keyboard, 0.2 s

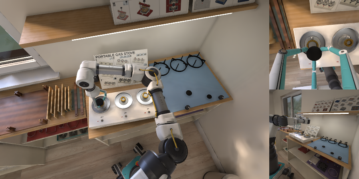R -249 811 357, 1 100 0, 91 -1 -41, 53, tips 0 -32 198, 28 16 199, -29 17 199. Base. Head -39 60. Camera 1764, 0 87 49, 100 0 0

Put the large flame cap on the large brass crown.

> a3 s1 x15
